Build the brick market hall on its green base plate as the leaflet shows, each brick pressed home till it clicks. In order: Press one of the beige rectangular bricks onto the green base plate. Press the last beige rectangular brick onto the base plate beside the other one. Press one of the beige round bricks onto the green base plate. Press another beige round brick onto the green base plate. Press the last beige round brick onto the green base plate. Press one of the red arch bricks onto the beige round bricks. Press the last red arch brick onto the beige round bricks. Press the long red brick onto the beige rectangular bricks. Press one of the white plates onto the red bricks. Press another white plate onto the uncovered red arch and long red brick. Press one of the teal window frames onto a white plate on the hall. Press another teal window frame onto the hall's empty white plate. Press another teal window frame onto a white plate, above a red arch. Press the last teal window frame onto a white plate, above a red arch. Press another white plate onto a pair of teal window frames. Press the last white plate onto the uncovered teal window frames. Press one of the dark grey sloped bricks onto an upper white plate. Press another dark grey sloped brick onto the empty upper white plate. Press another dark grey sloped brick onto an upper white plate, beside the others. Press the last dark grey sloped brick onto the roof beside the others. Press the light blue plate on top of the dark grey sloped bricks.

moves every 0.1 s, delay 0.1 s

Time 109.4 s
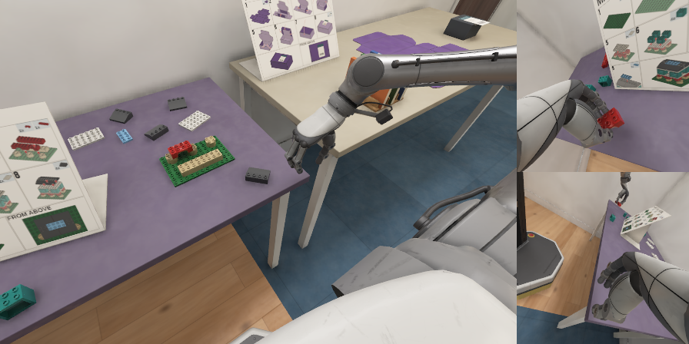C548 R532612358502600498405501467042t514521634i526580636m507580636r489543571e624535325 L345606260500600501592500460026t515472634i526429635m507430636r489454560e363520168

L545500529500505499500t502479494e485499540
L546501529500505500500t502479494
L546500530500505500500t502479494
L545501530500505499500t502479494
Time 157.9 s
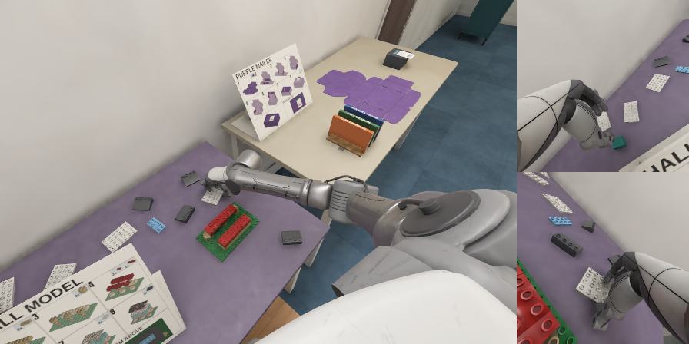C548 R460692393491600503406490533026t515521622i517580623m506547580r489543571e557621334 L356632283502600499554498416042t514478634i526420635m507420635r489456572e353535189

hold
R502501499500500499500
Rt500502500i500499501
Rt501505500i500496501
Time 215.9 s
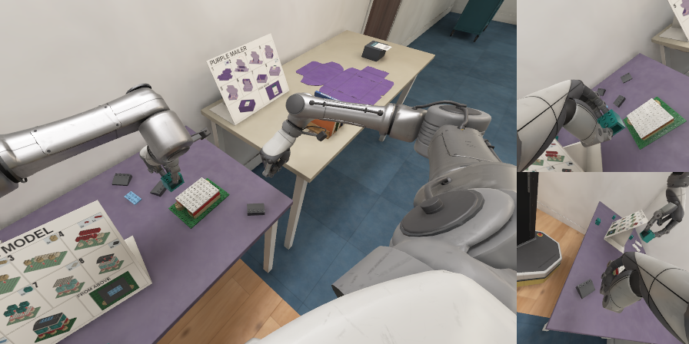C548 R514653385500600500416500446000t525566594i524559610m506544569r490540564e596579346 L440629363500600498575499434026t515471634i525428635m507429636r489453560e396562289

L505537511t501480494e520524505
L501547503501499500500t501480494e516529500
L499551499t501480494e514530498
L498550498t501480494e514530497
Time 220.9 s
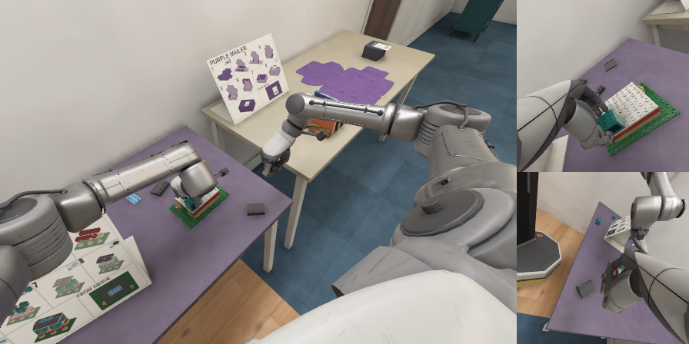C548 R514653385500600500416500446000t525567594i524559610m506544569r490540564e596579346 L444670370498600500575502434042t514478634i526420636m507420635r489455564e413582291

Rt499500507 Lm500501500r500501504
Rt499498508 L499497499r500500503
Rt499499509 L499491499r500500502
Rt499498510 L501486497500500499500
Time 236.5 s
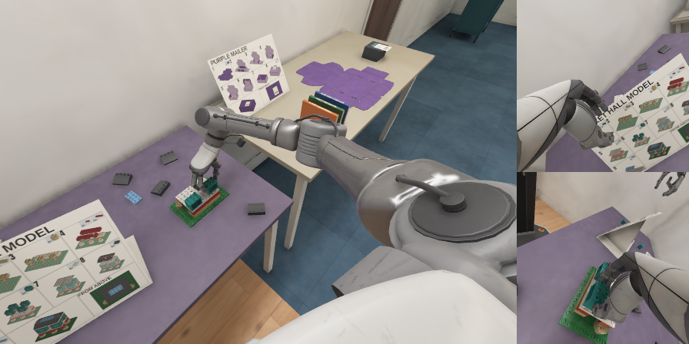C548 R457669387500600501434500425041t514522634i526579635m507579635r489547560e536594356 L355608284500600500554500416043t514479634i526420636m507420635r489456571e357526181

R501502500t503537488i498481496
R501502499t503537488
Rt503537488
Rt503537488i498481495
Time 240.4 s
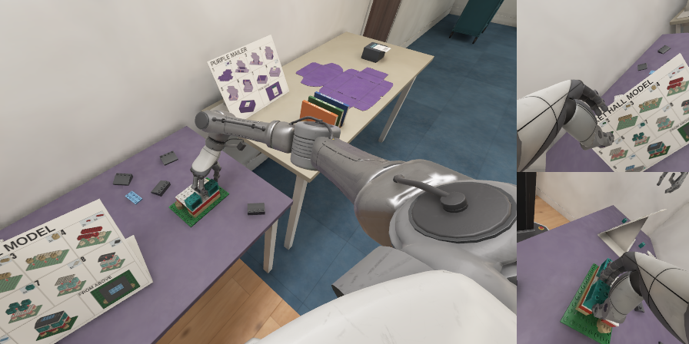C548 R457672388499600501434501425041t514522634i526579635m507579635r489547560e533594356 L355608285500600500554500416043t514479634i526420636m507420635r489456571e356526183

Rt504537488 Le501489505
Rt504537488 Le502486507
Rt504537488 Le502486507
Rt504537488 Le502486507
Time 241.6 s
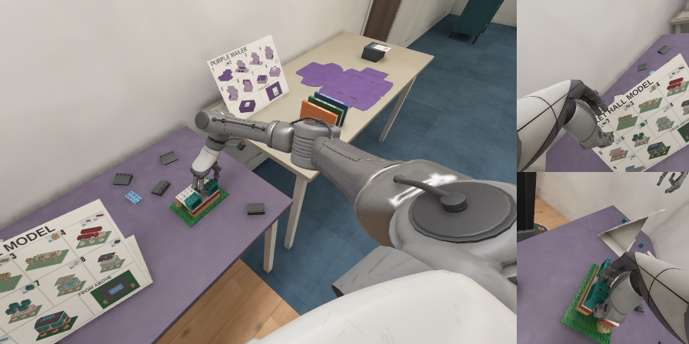C548 R456672388499600501434500425041t514522634i526579635m507579635r489547560e533594356 L355608285500600500554500416043t514479634i526420636m507420635r489456571e359509192

Rt504537488
Rt504537488
Rt504537488 L501500501
R503509500t504538487i498480495m499482494 L499503498
R503506500t504538487 L496507494
R503503500t504538487 L490515487e498512489
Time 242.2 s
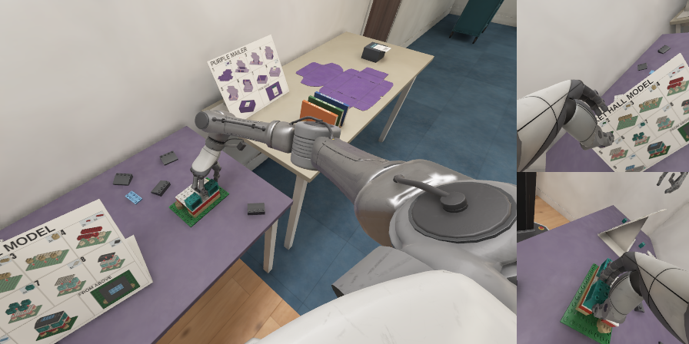C548 R457672388499600501434500425041t514522634i526579635m508579635r489547560e533594356 L355609284500600500554500416043t514479634i526420636m507420635r489456571e359510191

R503500499t503531491i498484497m499485496 L485522480e497520483
R503500499t501512498i499494499m499494499 L481529473e497523479
R502500499t500499500i500500499m500499500 L478532468
R502498499i500500499m500500499 L477534466
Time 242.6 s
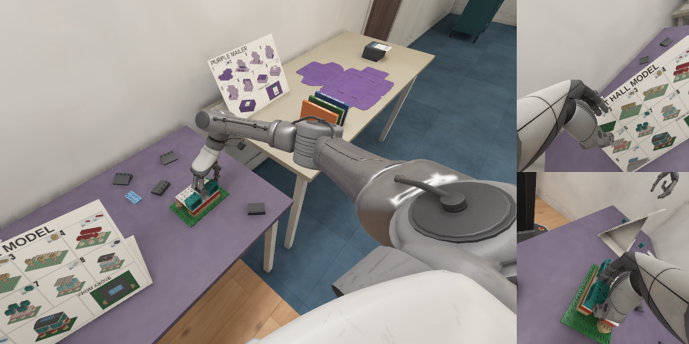C548 R457672387500600501434501425042t514522634i526579635m508580635r489547560e535594355 L349618275500600500554500416043t514479634i526420636m507420635r489456571e359517183

R503494500i500501500m500501500 L477535466500499501500
R503486500500501500500t500501500 L477535467e498514495
R502479500t500499500i500503501m500502500 L476535467500499500500
R507474500500502500500t499494500i500506501m500506500r500499503 L476535466
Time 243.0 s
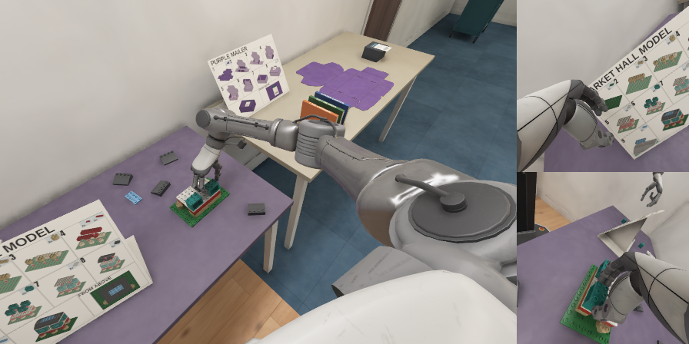C548 R458669387500600501434501425046t513519634i526581635m507581635r489547560e537593356 L338633261500600500555500416043t514479634i526420636m507420635r489456571e359523177

R515472501500503500500i500507500m500507500r500499505 L476535467
R528477504499503500500i499504500m500504500r500499506 L476534467500499501500
R539483507499504500500r500499506e535490503 L477534467
R548490508499505501500m499500500r500499505e541491501 L477534467500499501500
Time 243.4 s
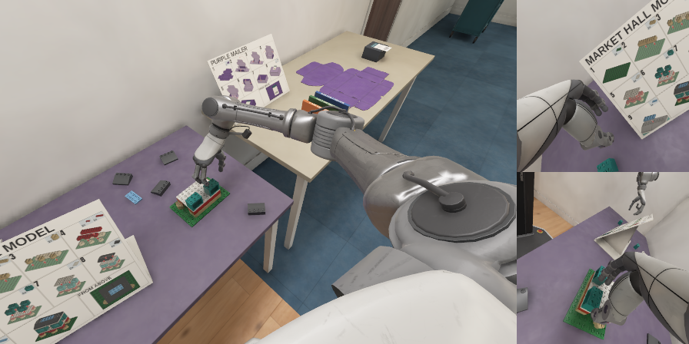C548 R464658388500600501431501427057t513514634i526588635m507588635r489546565e547589359 L327649247501600500555500417043t514479634i526420636m507420635r489456571e357528179

R553495509499505501500r500498504 L476534468
R555497509499505500500t500501500r500498503 L477534469500499501500
R555497509499504500500 L479533472e495530506
R555497509500504500500 L484528478500499501500
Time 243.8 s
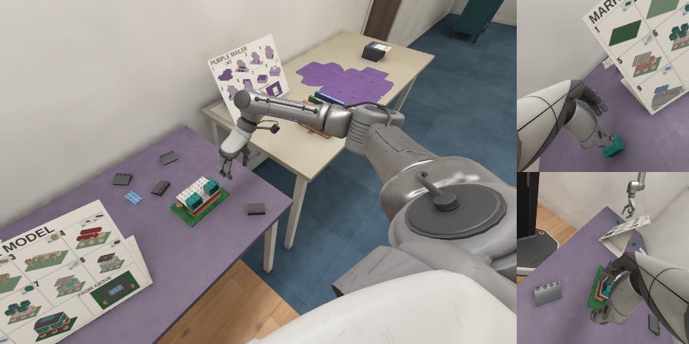C548 R485655392500600501426500433058t512513634i525588636m507588635r489544570e567586357 L316665233500600500556500417043t514479634i526420636m507420635r489456571e354538182

R555498509500505500500 L489522484
R555498509499505500500 L495514492500499501500
R555497510499505500500 L499507498
R555497510500505500500e527487492 L500502500
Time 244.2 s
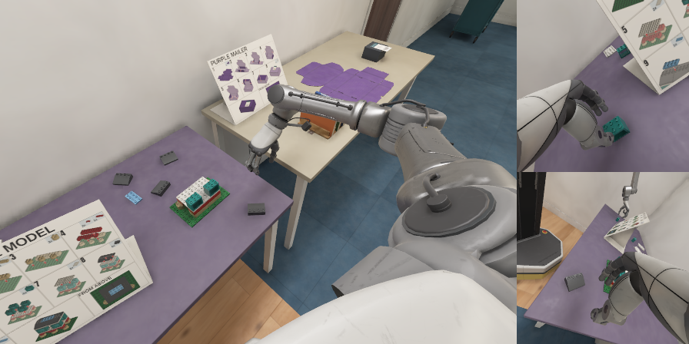C548 R508654396499600501421500438057t513514634i525588636m507588635r489543571e584582353 L311675226500600500557500418043t514479634i525420636m507420635r489456571e353548183

R554497509500504500500e525486492 L501500500
R549497508499504500500
R543498506499504499500
R531498504
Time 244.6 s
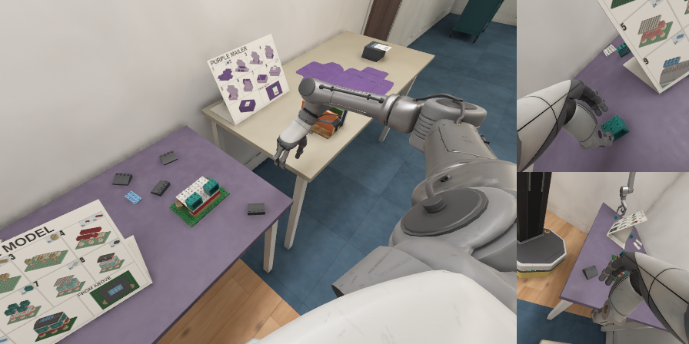C548 R530653400499600500417499444057t513514634i525587636m507588635r489543571e595577349 L311676226500600500557500418043t514479634i525420636m507420635r489456571e353548183

R519499503500501500500
R508499501500501500500
hold
R501500499
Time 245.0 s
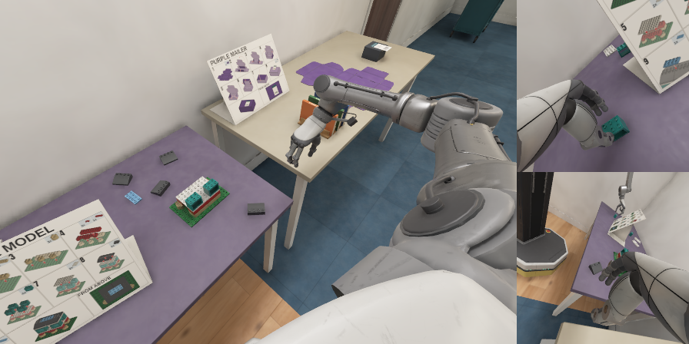C548 R539652402499600500416499446057t513514634i525587636m507588635r489543571e599575347 L311676226500600500557500418043t514479634i526420636m507420635r489456571e353548183

hold
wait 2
L500499499
R500499499
hold
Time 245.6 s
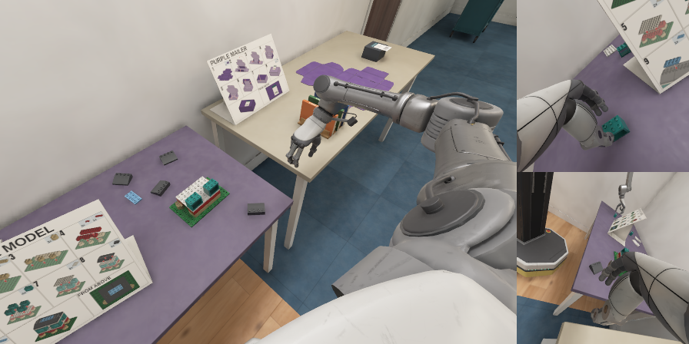C548 R540653402500600500416500446057t513514634i525587636m507588635r489543571e599575347 L311676226500600500557500418043t514479634i525420636m507420635r489456571e353548183

hold
R501500499 L501503499
L501507498500499500500
L501512498
R500499499 L501515499
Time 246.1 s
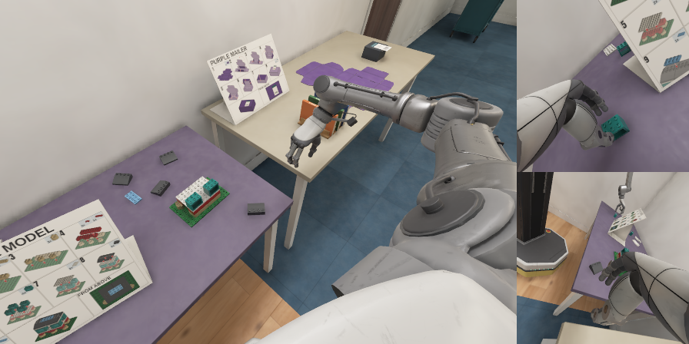C548 R539653402500600500416500446057t513514634i525587636m507588635r489543571e599575347 L310677226500600500558500418043t514479634i525420636m507420635r489456571e353550183

L500514499
L500509500501500500500
L501504499
hold
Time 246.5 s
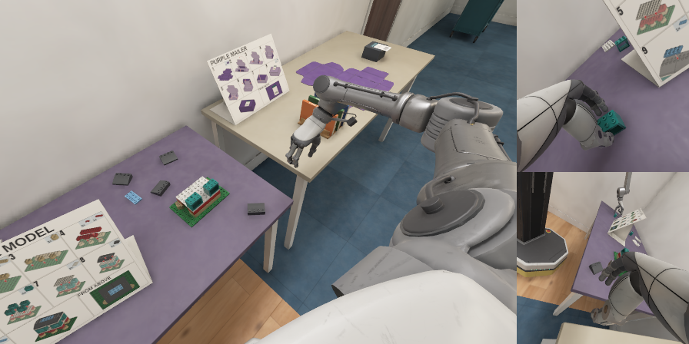C548 R539653402500600500416500446057t513514634i525587636m507588635r489543571e599575347 L311683226500600500558500418043t514479634i526420636m507420635r489456571e353555185

hold
hold
Lt500498500i500502500m500502500
Lt501495500i500506500m500505500
hold
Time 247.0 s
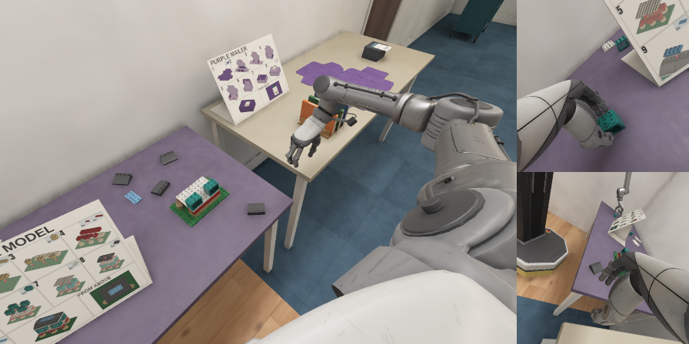C548 R539653402500600500416500446057t513514634i525587636m507588635r489543571e599575347 L310683225500600500558500418041t514478634i525421636m507421635r489456571e353556185

Lt501495500i500506500m500505500
Lt501495500i500506500m500505500
Lt501495500i500506500m500505500
Lt500500499i500501500m500505500
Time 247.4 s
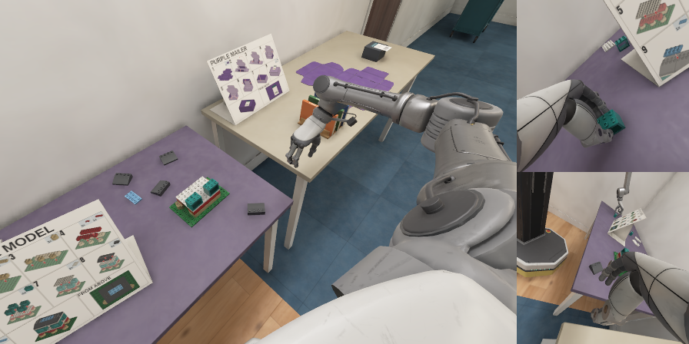C548 R539653402500600500416500446057t513514634i525587636m507588635r489543571e599575347 L310683225500600500558500418029t515473635i526428636m507427635r489456571e353556185

Lt500495499i500503499m500502499
Lt501486497i499507498m499504498r500500498
Lt502478494i499510497m499507497r500500497
Lt502478494i498510497m499508497r500500497
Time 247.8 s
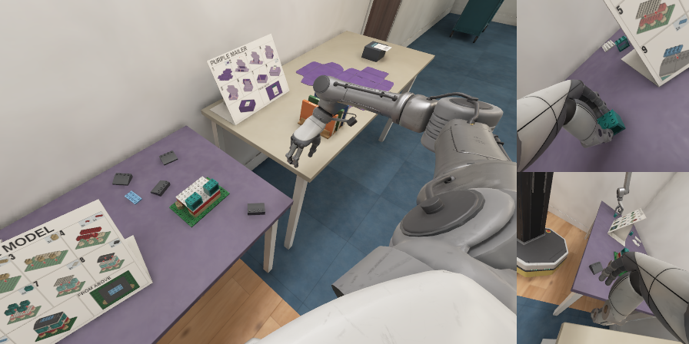C548 R539653402500600500416500446057t513514634i525587636m507588635r489543571e599575347 L310683225500600500558500418027t515472634i526429636m507428635r489456570e353556185

Lt502479494i498512497m500510497r500500497
Lt502480494r500500497
L501496500t502480494r500500497
L501493500t502479494r500499497
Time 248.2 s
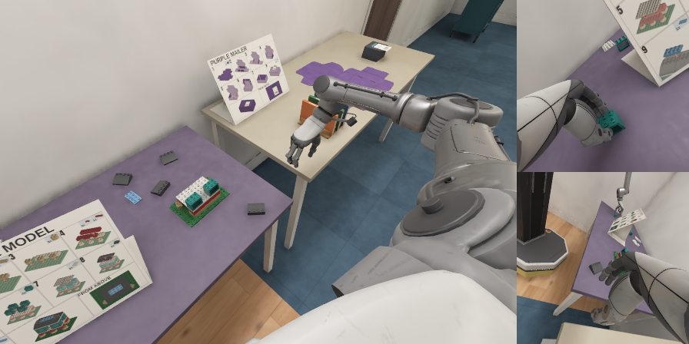C548 R539653402500600500416500446057t513514634i525587636m507588635r489543571e599575347 L310683225500600500558500418026t515471634i525429636m507429635r489456566e353556185

L501486499t502479494m499509496r500499497
L501478499t502479494r500499497
L502468500t502479494r500499497
L504461502500499500500t502479494
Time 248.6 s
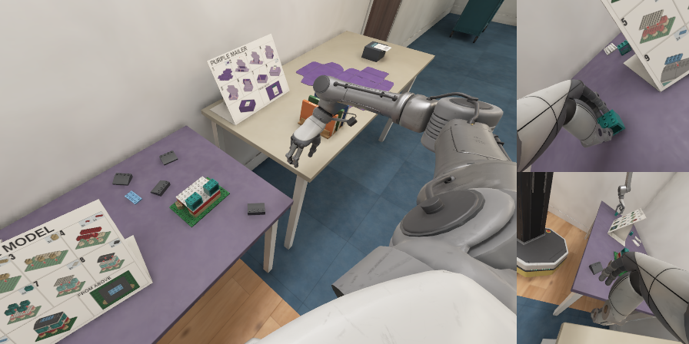C548 R539653402500600500416500446057t513514634i525587636m507588635r489543571e599575347 L310676225500600500558500418026t515471634i525429636m507429635r489455562e353551183

L512463506t501479494r500499498
L520469511500498499500t501479494r500499499
L525481514t501479494
L527492516t501479494
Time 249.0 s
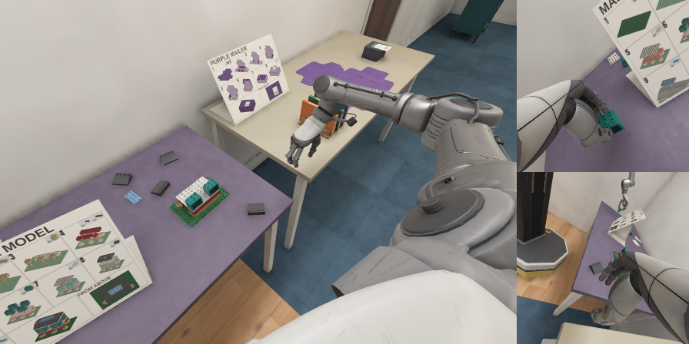C548 R539653402500600500416500446057t513514634i525587636m507588635r489543571e599575347 L316661229500600500560500420026t515471634i525429636m506429635r489454560e355537177

L527498516t501479494
L533498519500499500500t501479494
L540498523500498500500t501479494
L544496528t501479494m500509497
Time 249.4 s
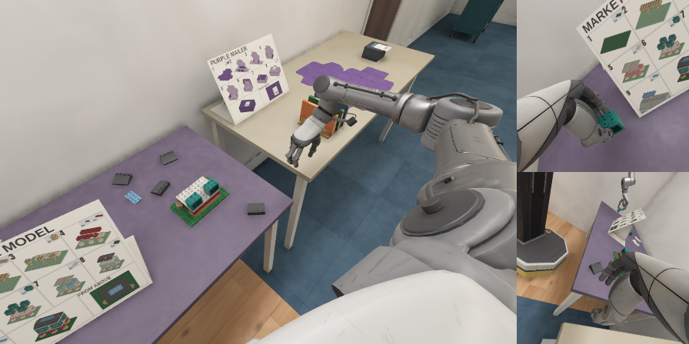C548 R539653402500600500416500446057t513514634i525587636m507588635r489543571e599575347 L329661237500600499561499421026t515471634i525429636m506429635r489454560e359540169

L545496531501499500500t501479494
L546497531501499500500t501479494
L547497530500499500500t501479494
L546497529500498500500t501479494
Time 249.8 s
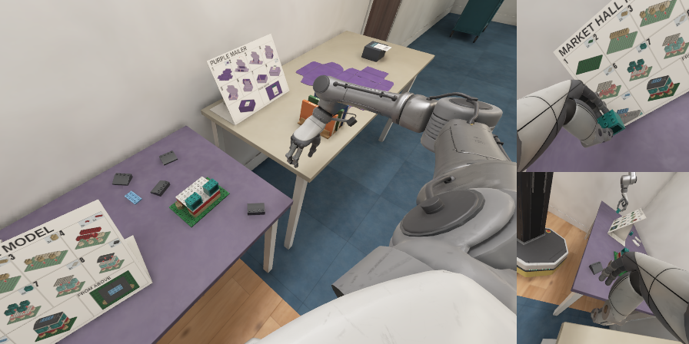C548 R539653402500600500416500446057t513514634i525587636m507588635r489543571e599575347 L348659250500600500563500422026t515471634i525429636m507429635r489454560e358546168

L546498529t501479494e493526519
L546498529500499500500t501479494e492526526
L546498529500499500500t501479494
L547498529500499500500t500479494
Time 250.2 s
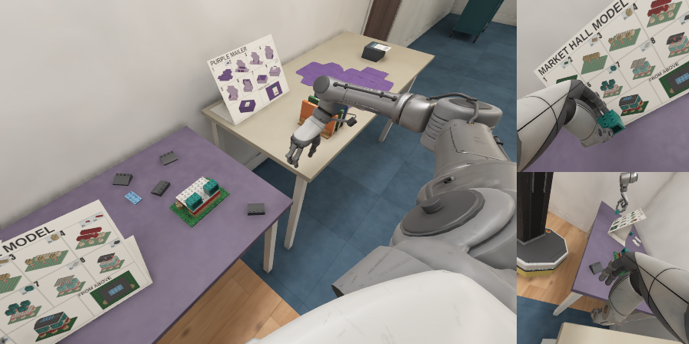C548 R539653402500600500416500446057t513514634i525587636m507588635r489543571e598575347 L368659263500600500564500424026t515471634i525429636m507429635r489454560e355557175

L547498528500499500500t500479494
L546498528500498500500t500479494
L545498529t500479494
L546498529500499500500t500479494
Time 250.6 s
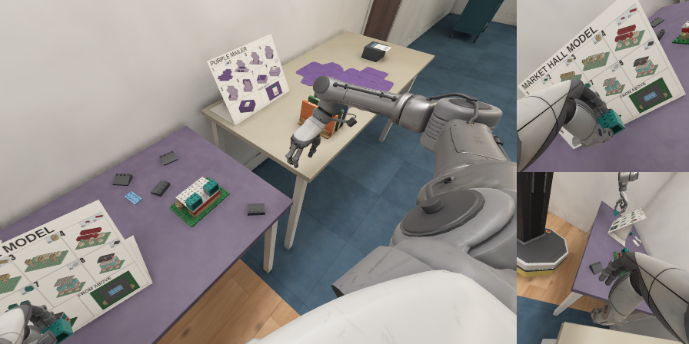C548 R539653402500600500416500446057t513514634i525587636m507588635r489543571e598575347 L387658276500600500566500425026t515471634i525429636m507429635r489454560e354573188

L546498528500498500500t500479494
L546498529t500479494
L546498529500499500500t500479494
L546498528500499500500t500479494
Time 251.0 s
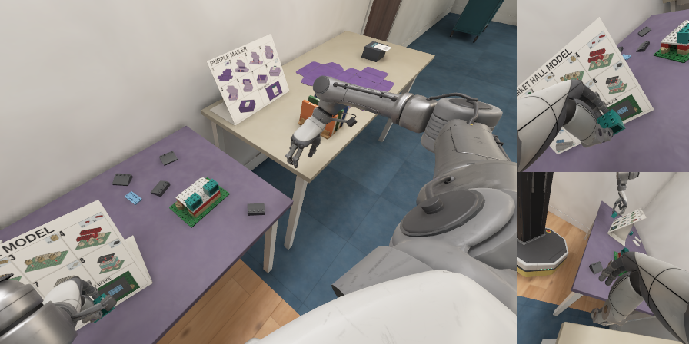C548 R539653402500600500416500446057t513514634i525587636m507588635r489543571e598575347 L407658288500600500568500427026t515471634i525429636m507429635r489454560e359591208

L546498528500498500500t500479494e524526557
L546498528t500479494e524511565
L546497529500499500500t500479494e523496571
L543497529500499500500t500479494e525486571
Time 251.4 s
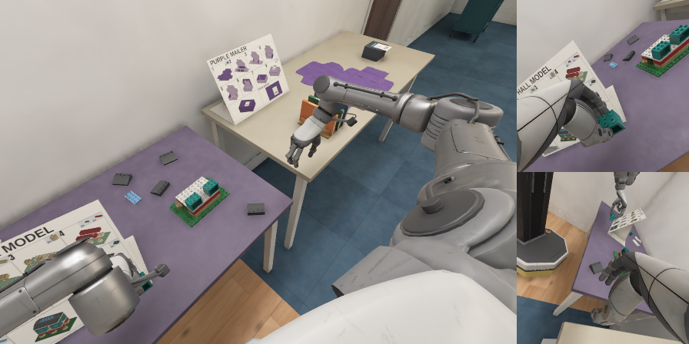C548 R539653402500600500416500446057t513514634i525587636m507588635r489543571e599575347 L427657301500600500570500428026t515471634i525429636m507429635r489454560e369601233

L540497530500499500500t500479494e527480568
L531497534500498500500t500479494e525473561
L519497539t500479494e522466553
L506497544500499499500t500479494e517460544
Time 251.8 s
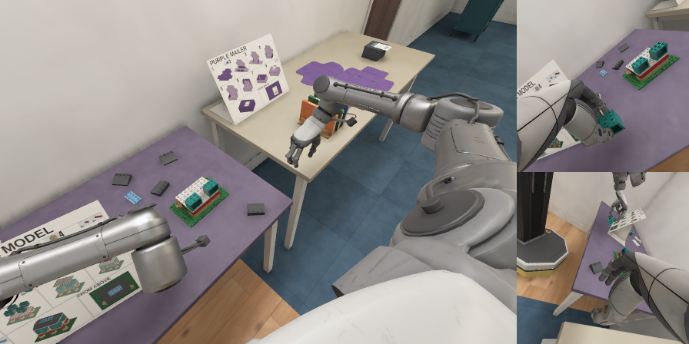C548 R539653401500600500416500446057t513514634i525587636m507588635r489543571e598575346 L442656315499600500571501430026t515471634i525429636m507429635r489454560e380593262

L496497548500499499500t500479494e513460535
L490496551500498499500t500479494e512473524
L488496552t500479494
L488497552501499499500t499479494
